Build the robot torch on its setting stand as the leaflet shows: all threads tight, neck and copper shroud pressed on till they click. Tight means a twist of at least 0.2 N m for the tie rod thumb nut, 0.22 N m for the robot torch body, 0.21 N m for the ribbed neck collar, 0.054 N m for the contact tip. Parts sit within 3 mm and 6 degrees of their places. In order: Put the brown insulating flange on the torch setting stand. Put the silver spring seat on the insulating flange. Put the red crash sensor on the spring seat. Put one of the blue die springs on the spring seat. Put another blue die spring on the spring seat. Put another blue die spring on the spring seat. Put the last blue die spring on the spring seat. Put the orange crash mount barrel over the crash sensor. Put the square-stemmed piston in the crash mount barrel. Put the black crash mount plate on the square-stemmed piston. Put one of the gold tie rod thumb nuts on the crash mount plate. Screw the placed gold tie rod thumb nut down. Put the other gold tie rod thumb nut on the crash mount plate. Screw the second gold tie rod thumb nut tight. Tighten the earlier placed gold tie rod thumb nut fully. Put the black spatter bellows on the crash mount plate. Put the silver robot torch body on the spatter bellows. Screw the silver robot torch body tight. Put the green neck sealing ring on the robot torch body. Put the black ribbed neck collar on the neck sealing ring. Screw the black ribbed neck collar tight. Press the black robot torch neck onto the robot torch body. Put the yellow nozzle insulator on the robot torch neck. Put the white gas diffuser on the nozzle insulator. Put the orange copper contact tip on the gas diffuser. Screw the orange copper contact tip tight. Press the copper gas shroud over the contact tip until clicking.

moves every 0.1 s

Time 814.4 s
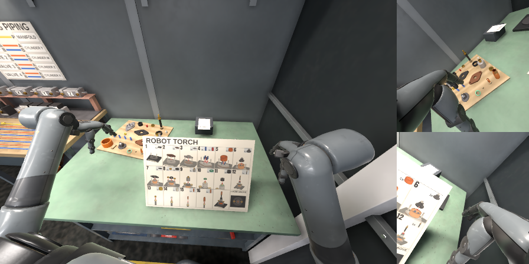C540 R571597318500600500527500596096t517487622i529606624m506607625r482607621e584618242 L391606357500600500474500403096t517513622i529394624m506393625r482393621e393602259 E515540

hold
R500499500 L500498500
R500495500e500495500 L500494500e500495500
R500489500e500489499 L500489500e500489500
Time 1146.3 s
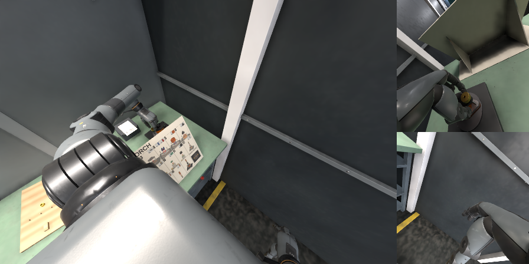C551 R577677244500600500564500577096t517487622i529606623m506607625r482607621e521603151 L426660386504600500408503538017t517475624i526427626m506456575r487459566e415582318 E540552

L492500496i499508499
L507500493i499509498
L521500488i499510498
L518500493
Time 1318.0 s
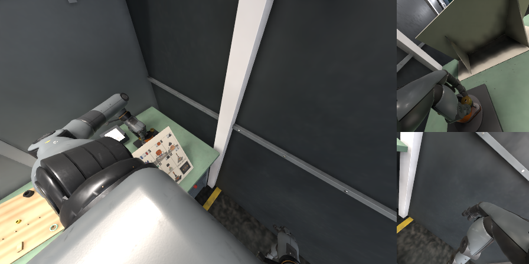C551 R577677243500600500564500577096t517487622i529606623m506607625r482607621e521602151 L414660367500600500409500541007t518470623i525438625m506455563r486457556e401581299 E540552

L501500499500514500500
L500500499500514501500
L500500499500515501500
L500500499500515500500t501468486i497532483
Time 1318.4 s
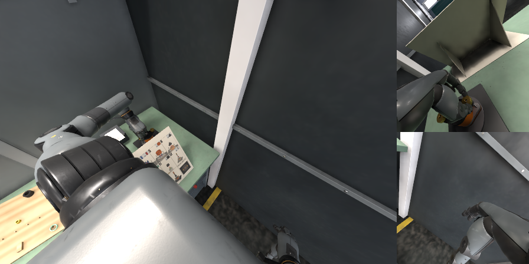C551 R577677243500600500564500577096t517487622i529606623m506607625r482607621e521602151 L415660367500600500419500559008t521471623i525438625m506455563r486457556e403580303 E540552

L500500499499515500500
L500500499499513500500
L503499502501509500500
L504499503501506500500
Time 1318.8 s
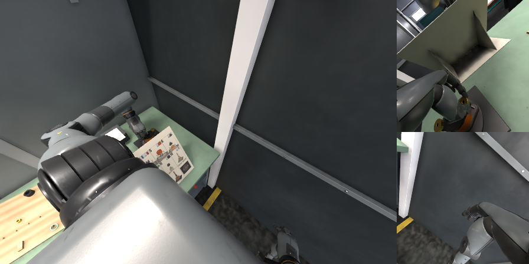C551 R577677244500600500564499577096t517487622i529606623m506607625r482607621e522603151 L414660366500600500431500572005t517469623i525440624m506455563r486457556e405580306 E540552

L505499503500505500500
L506499503500505500500
R501500500 L506499503501505499500
L505499503501507499500
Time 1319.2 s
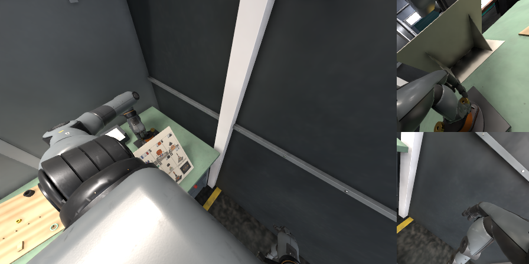C551 R577677243500600500564499577096t517487622i529606623m506607625r482607621e522602151 L414660366499600499437500577005t518470623i525440624m506455563r486457556e406580307 E540552

L506499503501510499500
L506499503500513500500
L506499503500514500500
L505499503501515499500t500469487i498529485
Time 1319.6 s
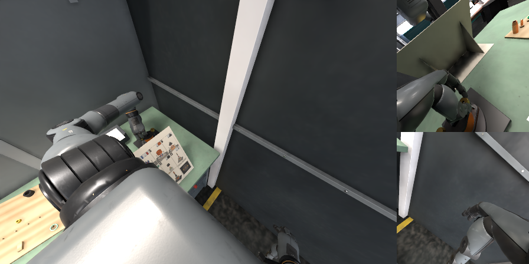C551 R577677243500600500564499577096t517487622i529606623m506607625r482607621e522602151 L413660366498600499451500587003t520468622i524443623m506455563r486457556e407580309 E540552

L508499503501515498500
L512498504501514499500
L513499501500514499500t501474488i499514492
L513498500501511498500
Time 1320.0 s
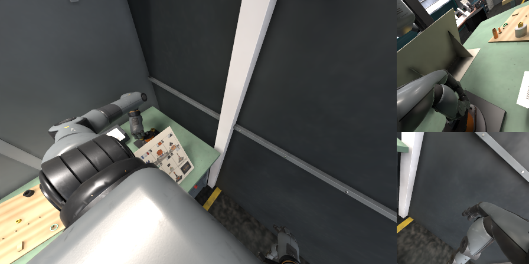C551 R578677243501600500564499577096t517487622i529606623m506607625r482607621e522602150 L413660366498600499470500596000t520463621i523456618m506455563r486457556e409580310 E540552

L513499501501506498500i499515491
Lt502471486i499516490
L514499501t497502502i501490507m500501512r500503511
hold
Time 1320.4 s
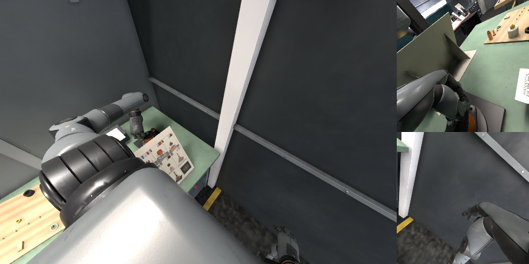C551 R578677243501600500564499577096t517487622i529606623m506607625r482607621e522602151 L413660366498600500475500597000t518466623i523457619m506456566r487458559e409579311 E540552

Li501492506
L503500500500500500500t500486496i500496501m500500502r500500501 B500500500
Lt503473490i500508494m500500497r500500497
R502501500 Lt505463483i499518486
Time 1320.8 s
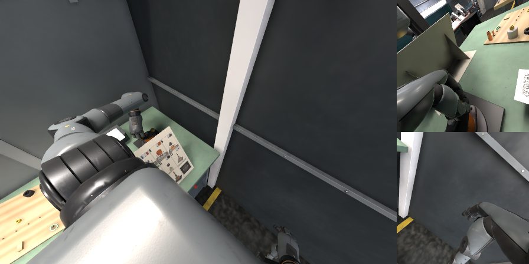C551 R577677243500600500564500577096t517487622i529606623m506607625r482607621e521602151 L411660366497600500475500597000t517466624i523456621m506456574r487460565e407579311 E540552

Lt505464483i499520486m500500497r500500497
L504500498m500500497r500500497
Lm500500497r500500497
Lm500500497r500500497
